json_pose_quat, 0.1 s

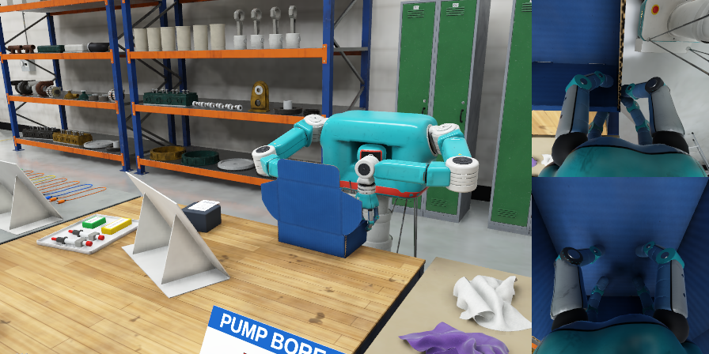R 470 -66 815, 1 1 -100, 72 -69 0, 59, tips 0 -36 123, 36 0 124, 0 37 123, -35 0 123. L 385 104 853, 0 0 -100, -69 -72 1, 11, tips 0 7 114, 22 0 121, 0 -17 120, -7 0 116. Base. Camera 1825 674 1454, -80 -54 -26, -56 83 -2
{"right": {"position": [0.470, -0.066, 0.815], "rotation": [0.004, -0.920, -0.391, -0.006], "gripper": 0.059, "thumb": [0.000, -0.036, 0.123], "index": [0.036, 0.000, 0.124], "middle": [0.000, 0.037, 0.123], "ring": [-0.035, 0.000, 0.123]}, "left": {"position": [0.385, 0.104, 0.853], "rotation": [0.003, 0.928, -0.373, -0.002], "gripper": 0.011, "thumb": [0.000, 0.007, 0.114], "index": [0.022, 0.000, 0.121], "middle": [0.000, -0.017, 0.120], "ring": [-0.007, 0.000, 0.116]}, "base": [0.000, 0.000, 0.000]}

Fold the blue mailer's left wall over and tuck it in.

{"right": {"position": [0.468, -0.068, 0.804], "rotation": [0.007, -0.920, -0.391, -0.001], "gripper": 0.060, "thumb": [0.000, -0.036, 0.124], "index": [0.035, 0.000, 0.123], "middle": [0.000, 0.038, 0.124], "ring": [-0.042, 0.000, 0.124]}, "left": {"position": [0.386, 0.101, 0.843], "rotation": [0.001, 0.928, -0.373, -0.004], "gripper": 0.023, "thumb": [0.000, 0.024, 0.122], "index": [0.021, 0.000, 0.121], "middle": [0.000, -0.021, 0.121], "ring": [-0.022, 0.000, 0.121]}}
